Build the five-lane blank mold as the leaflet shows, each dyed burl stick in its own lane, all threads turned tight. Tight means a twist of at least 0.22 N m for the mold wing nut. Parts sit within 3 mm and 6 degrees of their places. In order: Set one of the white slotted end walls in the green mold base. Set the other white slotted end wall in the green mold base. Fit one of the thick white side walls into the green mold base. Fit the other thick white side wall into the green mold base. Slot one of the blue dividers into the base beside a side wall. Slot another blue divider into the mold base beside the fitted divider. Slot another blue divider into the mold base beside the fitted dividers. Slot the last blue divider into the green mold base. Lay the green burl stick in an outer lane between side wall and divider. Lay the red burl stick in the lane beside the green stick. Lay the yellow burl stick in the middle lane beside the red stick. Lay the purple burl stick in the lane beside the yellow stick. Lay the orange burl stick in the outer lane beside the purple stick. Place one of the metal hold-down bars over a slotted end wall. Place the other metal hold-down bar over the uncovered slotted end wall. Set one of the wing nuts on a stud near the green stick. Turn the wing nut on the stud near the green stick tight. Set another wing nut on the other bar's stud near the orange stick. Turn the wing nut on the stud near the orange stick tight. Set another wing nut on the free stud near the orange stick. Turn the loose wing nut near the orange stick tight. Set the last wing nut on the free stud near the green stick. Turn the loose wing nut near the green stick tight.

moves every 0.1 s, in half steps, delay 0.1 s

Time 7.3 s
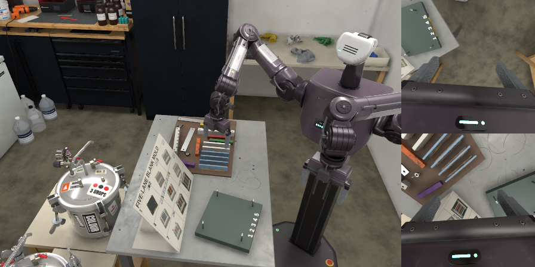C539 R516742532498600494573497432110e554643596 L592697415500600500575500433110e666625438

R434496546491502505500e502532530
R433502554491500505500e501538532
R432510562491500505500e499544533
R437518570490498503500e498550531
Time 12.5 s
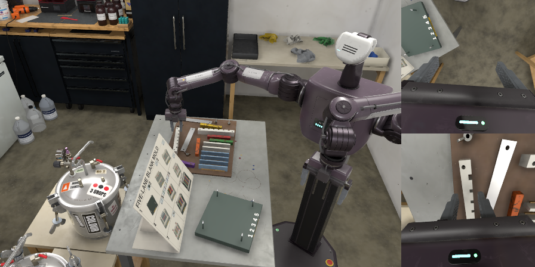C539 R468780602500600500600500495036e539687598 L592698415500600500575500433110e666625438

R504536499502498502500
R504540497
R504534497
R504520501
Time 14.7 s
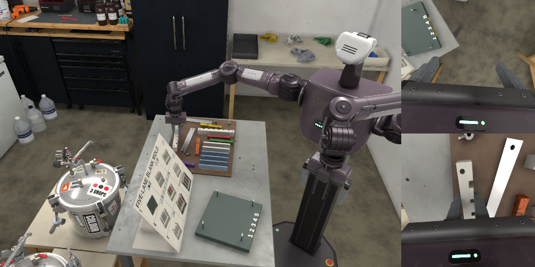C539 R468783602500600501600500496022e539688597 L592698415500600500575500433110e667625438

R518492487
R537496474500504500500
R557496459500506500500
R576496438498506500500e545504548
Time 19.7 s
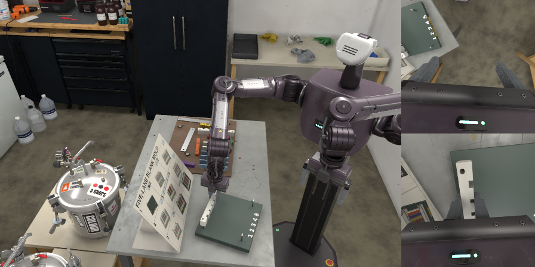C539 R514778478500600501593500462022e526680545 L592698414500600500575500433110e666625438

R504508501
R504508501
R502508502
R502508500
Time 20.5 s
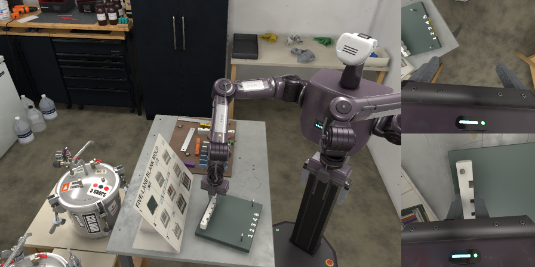C539 R514783478500600501593500462022e526682544 L592698414500600500575500433110e666625438

R504506499
R504506499
R502508502
R502508502
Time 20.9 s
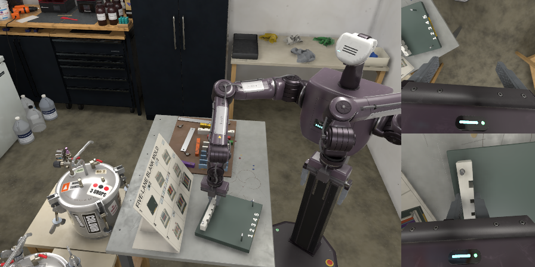C539 R514785478500600501593500462022e526683543 L592698414500600500575500433110e666625438

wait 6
R502498502500500500511
hold
hold
hold
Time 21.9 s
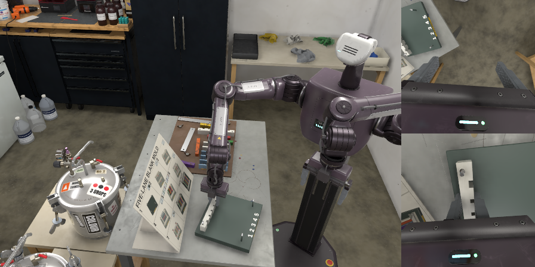C539 R514786478500600501593500462022e526684543 L592698414500600500575500433110e666625438

hold
hold
hold
R504494499
R504486499
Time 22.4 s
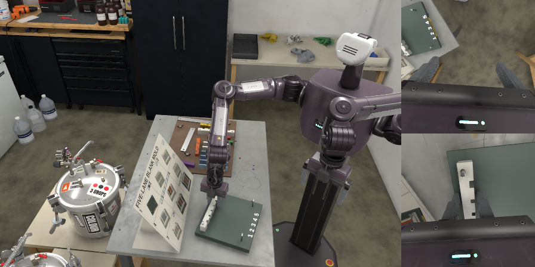C539 R514786478500600501593500462033e526684543 L592698414500600500575500433110e666625438

R504476499
R504464501
R504458501
R502460502500500500504
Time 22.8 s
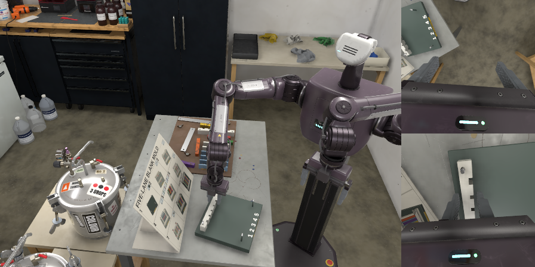C539 R514782478500600501593500462033e526682544 L592698414500600500575500433110e666625438

R504468512500504500500
R505476523500508500500
R507486546500514500500
R509492574500524500500
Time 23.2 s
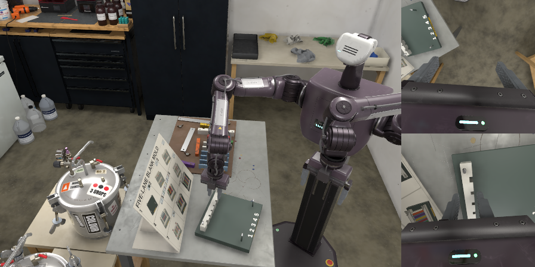C539 R514775480500600501591500460033e526679549 L592698414500600500575500433110e666625438

R511498605500532500500e504502594
R513500630500538500500e513506619
R517502643500540500500
R520510651500540500500
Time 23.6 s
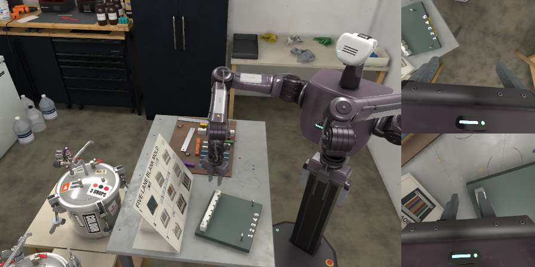C539 R516774502500600500580500439037e527680571 L592698414500600500575500433110e667625438

R522518652500542500500
R522520650502542500500
R524518648502540500500e596532615
R528514648500542500500e608516606
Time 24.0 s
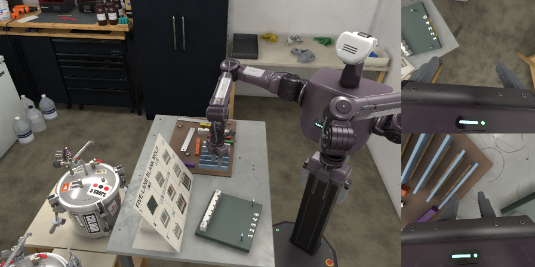C539 R520778536500600500556500417037e542686602 L592697415500600500575500433110e666625438

R528508650500542500500e612480589
R526500654502540500500e613458568 Le493500497
R528496650502540500500
R529498645500542500500
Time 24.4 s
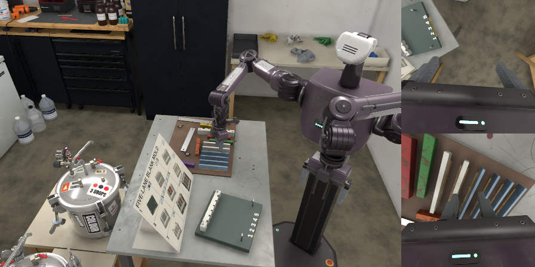C539 R526780569501600500528500404037e569684623 L592697415500600500575500433110e666625438

R527498633500540500500e599486526
R527498617502536500500
R523500592502530500500
R517500562500522500500
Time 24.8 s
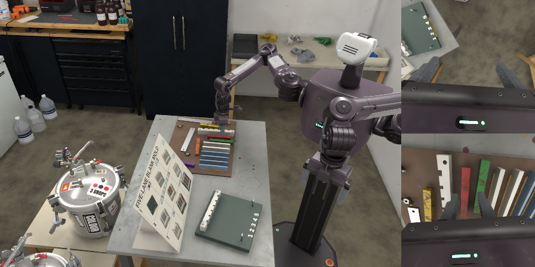C539 R532780599501600500498500400037e591680629 L592698415500600500575500433110e666626438

R509498535500512500500e512482500
R504498514e493478497
R503498504500502500500e492486497
R504498499
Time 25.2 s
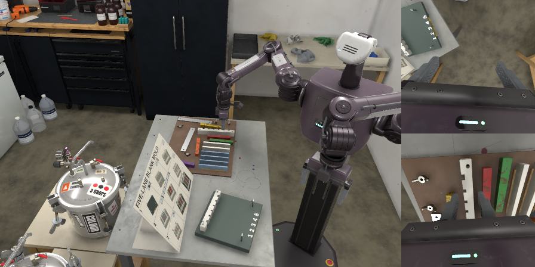C539 R534780608501600500487500401037e595676629 L592698415500600500575500433110e666626438

hold
hold
hold
R502502500
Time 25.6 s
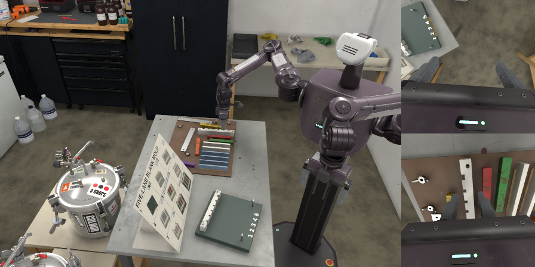C539 R534780608501600500486500401037e595675629 L592698415500600500575500433110e666626438

R502508500
R504520499500500502500
R504532499
R504538501
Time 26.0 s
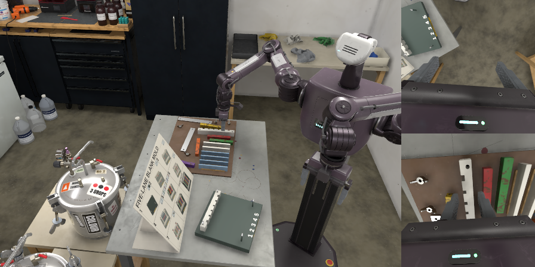C539 R534782608501600500486500401037e595676629 L592698414500600500575500433110e666626438

R502538502
R502526500
R502514500
hold
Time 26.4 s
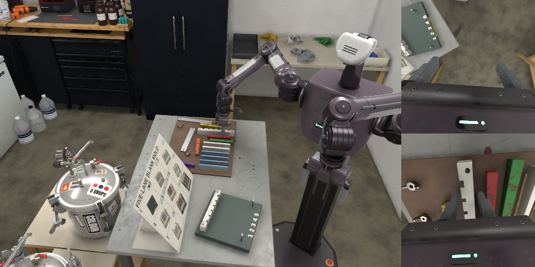C539 R534790608500600500486500401037e592678629 L592698415500600500575500433110e666626438

hold
R504498501500500500464
hold
hold
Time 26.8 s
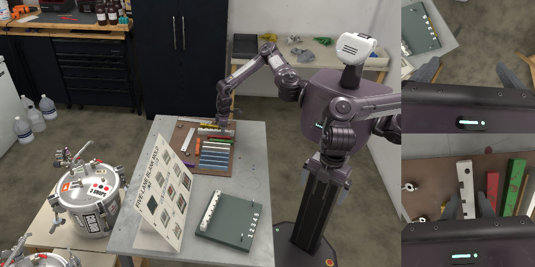C539 R534791608500600500486500401037e591679629 L592698414500600500575500433110e666626438

hold
hold
hold
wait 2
R504492499
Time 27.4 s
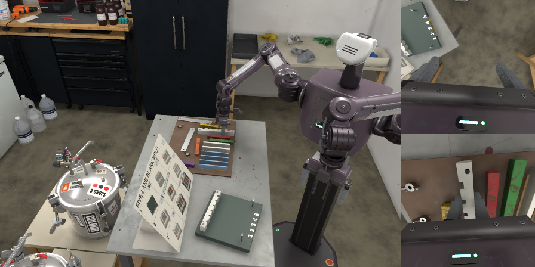C539 R534791609501600500486500401022e591679629 L592698415500600500575500433110e666626438

R504482499
R502468500
R502460500
R504462499e512492500
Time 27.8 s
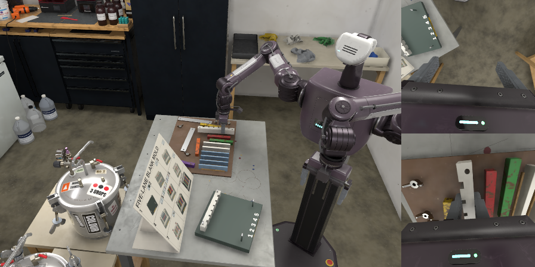C539 R534786608501600500486500401022e592677629 L592698415500600500575500433110e666626438

R504472499e508498501
R501484496502498500500
R498494488500496500500
R493498469500490500500
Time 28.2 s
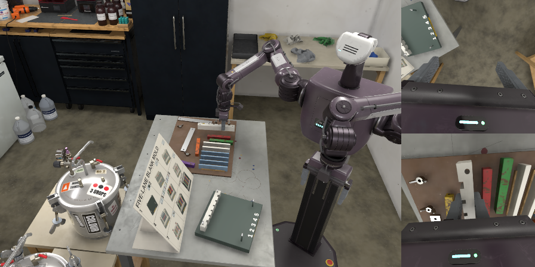C539 R534781608501600500487501401022e594676629 L592697415500600500575500433110e666626438

R485498441500482502500
R477498410500474502500
R473498383500468500500e419522485
R476494362500464500500e399526472
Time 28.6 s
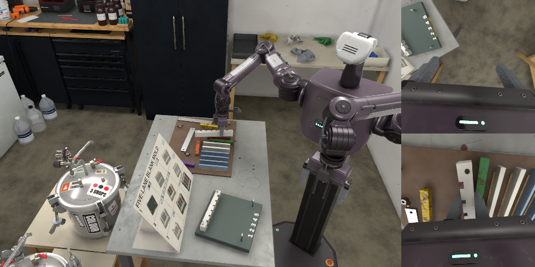C539 R529782592500600500503500400022e586677628 L592698415500600500575500433110e666626438

R478488350500464500500e387528458
R488480346498464500500
R496472347498462502500
R506466348500462502500
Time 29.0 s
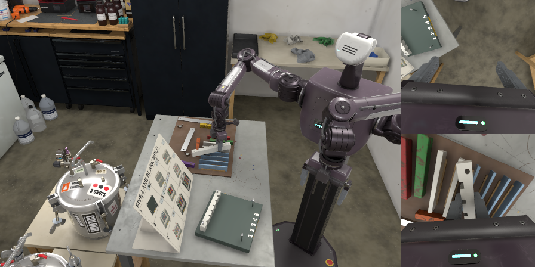C539 R524779559501600500531500405022e562683619 L591698414500600500575500433110e666626438

R515464350500462500500
R523472351498462500500
R529480352498462500500
R539488351500462500500e425504357 Le494502501
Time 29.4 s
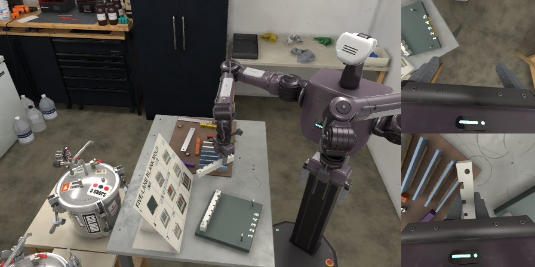C539 R527773525500600500557500418022e540687599 L592698414500600500575500433110e666626438

R549494351500462500500e439478343 Le492502499
R557496352498462500500e460452338
R562496360498462500500e484440333
R564496371498464502500e504456344
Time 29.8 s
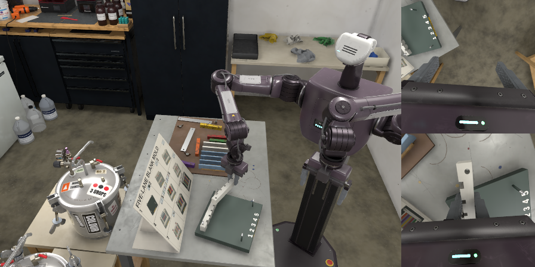C539 R537772492500600501579500438022e526683565 L592698414500600500575500433110e666626438

R565498388498466500500e515484368
R556498415498472500500e518498402
R542498439498480500500e520490426
R525498466498488500500e517486451
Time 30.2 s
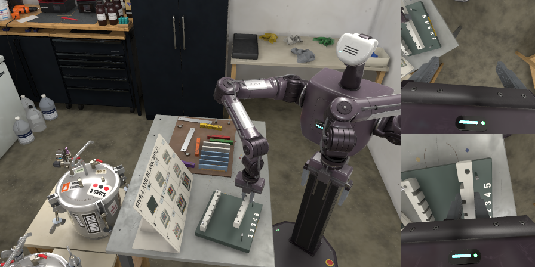C539 R550772469499600501591501458022e528676536 L592698414500600500575500433110e666625438

R512496486498494500500e509488478
R504498499e505492491
Re503498493
hold
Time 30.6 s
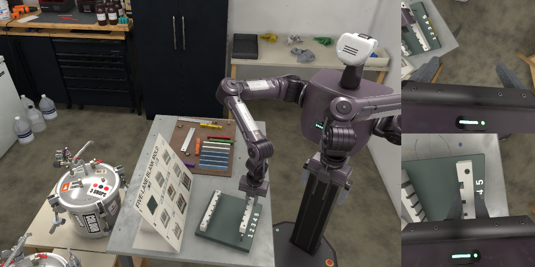C539 R552772466499600500593501462022e531674530 L592698414500600500575500433110e666626438

hold
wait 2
R502498500
R501500496
R499502494
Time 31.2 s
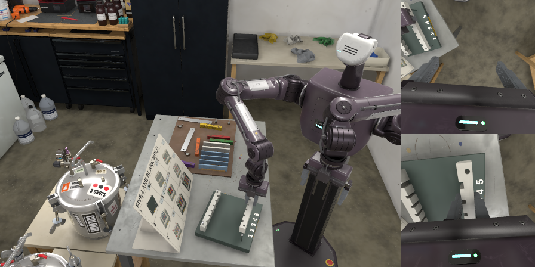C539 R551772465500600500593501462022e531674530 L592698414500600500575500433110e666626438

R499500494500500500500
R499500494
R499500494
R499502496
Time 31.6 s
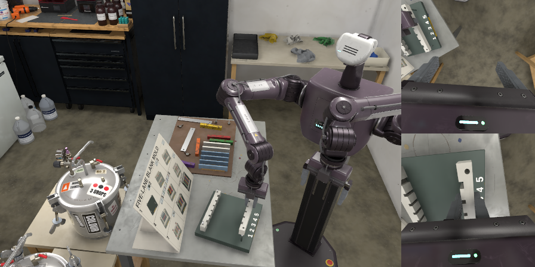C539 R551773464500600501593500462022e531674529 L592698414500600500575500433110e666626438

R502506500
R502508502
R502508502
R502510502
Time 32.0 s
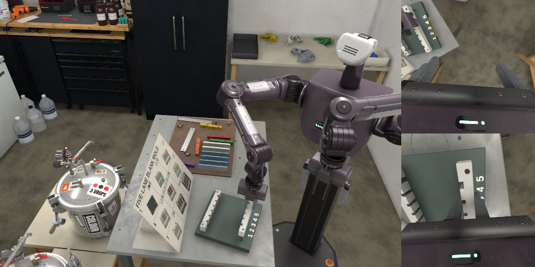C539 R550774463500600500593501462022e531675528 L592698414500600500575500433110e666626438

R502510502
R502508502
R502508502
R502508502
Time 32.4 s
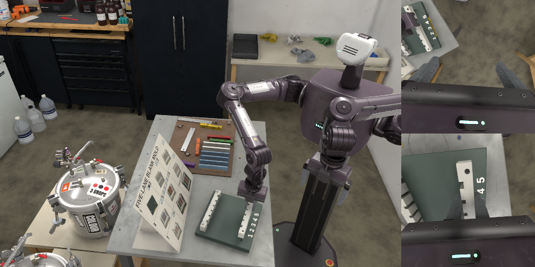C539 R550777463500600501593501462022e531676527 L592698414500600500575500433110e666626438

R502510502
R502512502
R502496500502500500500
hold
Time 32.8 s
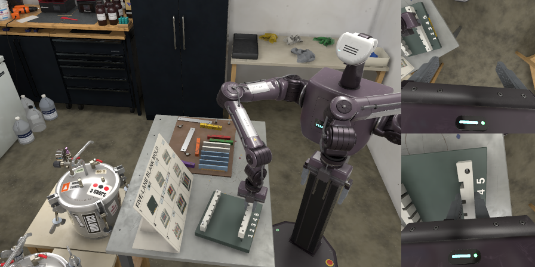C539 R551778463499600499593501462022e531677528 L592697415500600500575500433110e666626438

hold
hold
hold
hold
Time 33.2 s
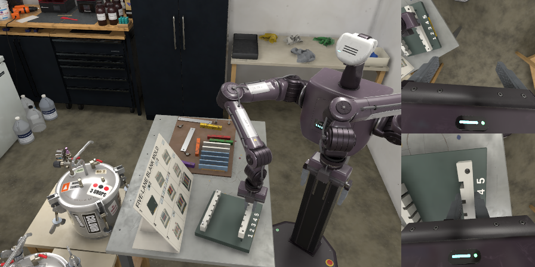C539 R551778463499600500593501462022e531677527 L592698414500600500575500433110e666626438

R502496502502500498500
hold
R502496502
R502494502500500500500
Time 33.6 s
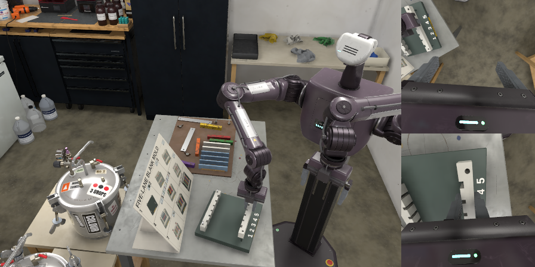C539 R550777463501600501593500462022e531677527 L592698414500600500575500433110e666626438

R502494502502500500500
R502494502
hold
R500498502
